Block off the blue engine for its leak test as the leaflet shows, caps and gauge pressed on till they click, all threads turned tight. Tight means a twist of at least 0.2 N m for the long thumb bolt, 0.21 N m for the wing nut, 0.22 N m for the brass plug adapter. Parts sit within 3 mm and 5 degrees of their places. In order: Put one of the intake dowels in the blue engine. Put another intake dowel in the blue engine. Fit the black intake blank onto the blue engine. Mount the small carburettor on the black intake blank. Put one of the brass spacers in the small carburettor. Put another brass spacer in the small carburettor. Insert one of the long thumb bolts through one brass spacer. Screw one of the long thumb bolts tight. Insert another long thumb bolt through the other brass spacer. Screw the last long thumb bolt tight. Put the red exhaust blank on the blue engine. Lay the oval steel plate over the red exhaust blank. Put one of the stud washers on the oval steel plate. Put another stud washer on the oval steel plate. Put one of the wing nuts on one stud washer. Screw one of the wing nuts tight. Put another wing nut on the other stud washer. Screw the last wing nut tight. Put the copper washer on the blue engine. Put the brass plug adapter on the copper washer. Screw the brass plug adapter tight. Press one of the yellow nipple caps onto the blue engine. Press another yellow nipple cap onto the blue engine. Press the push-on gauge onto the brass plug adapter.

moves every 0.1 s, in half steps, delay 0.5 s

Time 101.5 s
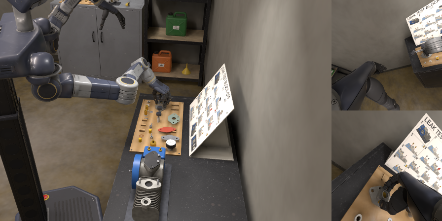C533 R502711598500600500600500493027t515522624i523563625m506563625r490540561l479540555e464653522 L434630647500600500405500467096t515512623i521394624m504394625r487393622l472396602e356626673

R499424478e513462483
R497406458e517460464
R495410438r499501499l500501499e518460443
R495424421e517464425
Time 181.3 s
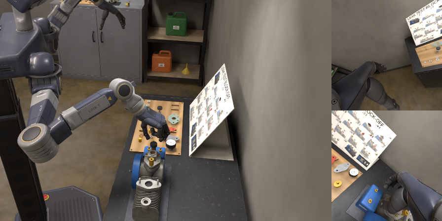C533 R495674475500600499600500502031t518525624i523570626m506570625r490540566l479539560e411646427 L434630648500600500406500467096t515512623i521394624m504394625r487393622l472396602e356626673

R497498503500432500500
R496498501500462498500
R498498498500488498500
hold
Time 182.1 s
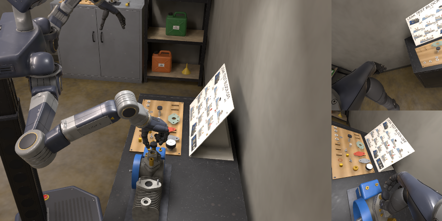C533 R496675467500600499581500559033t515523624i523570626m506570625r490540566l479539560e408652427 L434630647500600500405500467096t515512623i521394624m504394625r487393622l472396602e357626673

R495500497
hold
hold
hold
Rt500504500i500494499m500495500
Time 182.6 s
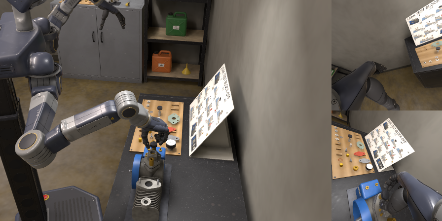C533 R496675467500600500581500559033t515523624i523570626m506570625r490540566l479539560e408652427 L434630647500600500405500467096t515512623i521394624m504394625r487393622l472396602e357626673

hold
Ri500494500m500495500
Rt500503500i500496500m500495500
Rt500503500i500496500m500495500
Rt500503500i500495500m501500500
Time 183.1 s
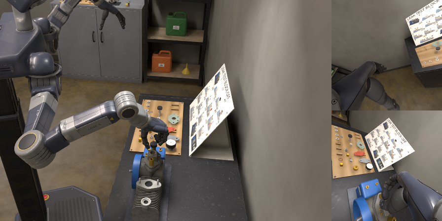C533 R496675467500600500581500559032t515523624i523570626m506570625r490540566l479539560e408653427 L434630647500600500405500467096t515512623i521394624m504394625r487393622l472396602e357626673

Rt500507498i500497499m500496498r500500499
R496498499t502519494i499492497m500490496r500500497l500500498
Rt503526491i498488495m499487494l501500497
Rt502520493i498490496m499489495r500500497
Rt501521493i498489496m499488495r500500497l501501497
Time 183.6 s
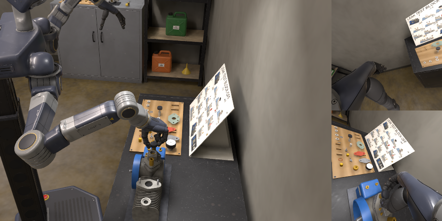C533 R496675467500600500581500559021t515527624i524562626m506564626r490540566l479539560e408653427 L434630647500600500405500467096t515512623i521394624m504394625r487393622l472396602e357626673

Rr500500497
Rr500500497l500500498
Rr500500497l500500498
hold
Rr500501497l500501498
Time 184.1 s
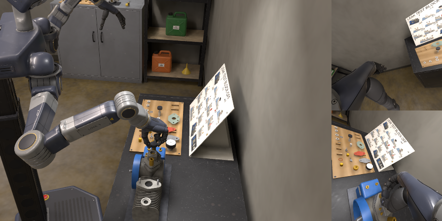C533 R496675466500600500581500559018t516530624i524561625m506563625r490540563l479539557e408653427 L434630647500600500405500467096t515512623i521394624m504394625r487393622l472396602e357626673

hold
hold
R498496498r499501499l500501499
hold
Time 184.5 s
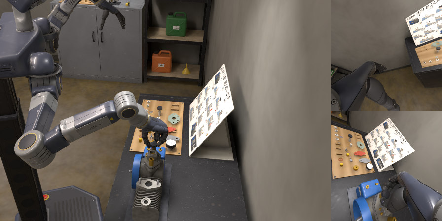C533 R496675467500600500581500559018t515530624i524561625m505563625r490540559l479540554e408653427 L434630647500600500405500467096t515512623i521394624m504394625r487393622l472396602e357626673

Rm500488495r500501499l500501499
Rt502524491i498487496m500486494r500501499
R496496499500502500500t503529489i497485495m500484493
R496496499500530500500t503529488
R496498501500570500500e487500499
R496498499500596500500i498485494r500501500e506522507
R497496497500602500500m499482492
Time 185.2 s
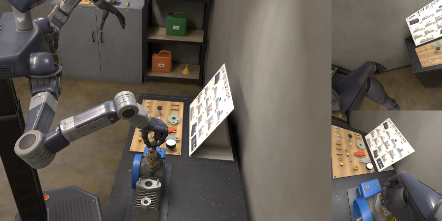C533 R496675466500600500581500559018t515530624i524561625m506563625r490542556l478542551e408653427 L434630647500600500405500467096t515512623i521394624m504394625r487393622l472396602e357626673

R499496496500574498500
R497496497500534498500t510528489m498481491
hold
Rt513529488
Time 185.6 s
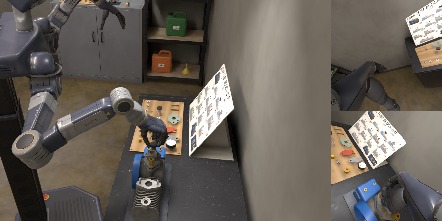C533 R495675467500600500596500528017t512531623i523560625m507564626r490543556l478542551e406653427 L434630647500600500405500467096t515512623i521394624m504394625r487393622l472396602e357626673

hold
R497496495498522502500
R495496495498548502500
R495496497498546500500t513529488
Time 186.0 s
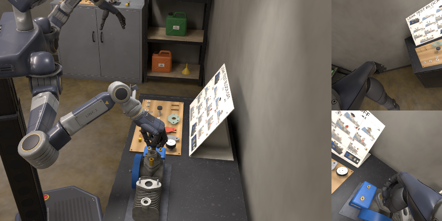C533 R496675467501600500599499486016t509531623i525559625m506565626r490543556l478542551e409654428 L434630647500600500406500467096t515512623i521394624m504394625r487393622l472396602e356626673

hold
R495496497500506500500i495485494
hold
R496498499500500500500t514528488
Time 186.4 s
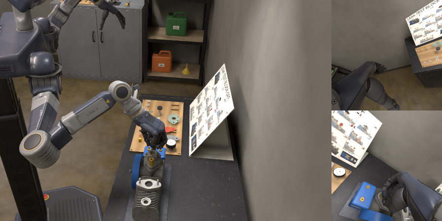C533 R496675467500600500597500475016t511531623i525559625m505564625r490543556l478542551e411653428 L434630647500600500406500467096t515512623i521394624m504394625r487393622l472396602e356626673

hold
hold
Rt515529488
hold
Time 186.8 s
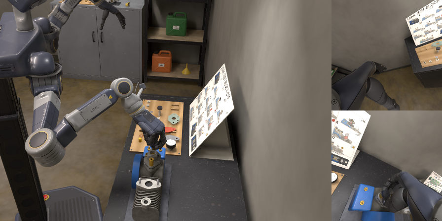C533 R496675467501600500592499462016t511531623i525560625m505564625r490543556l478542551e415652428 L434630647500600500405500467096t515512623i521394624m504394625r487393622l472396602e356626673

Rt508515495i498492497m501490496
Rt499500500i500499500m500499500
Rt494498500i500502500m500501500
Rt495497500i500503500m500502500
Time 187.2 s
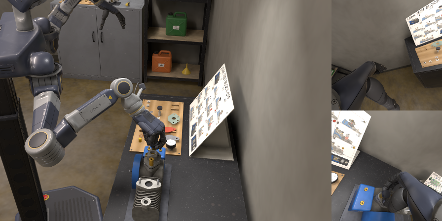C533 R496675467501600500593499462016t511531623i524560625m504564625r490543556l478542551e414652428 L434630647500600500405500467096t515512623i521394624m504394625r487393622l472396602e356626673

Rt497497499i500504499m500503499
Rt500492500i500508500m500507499r500499502l500499501
R498500500t502493501i499510500m501506500r500496504l500500503
Ri499507500m501503500r500499505l500499504
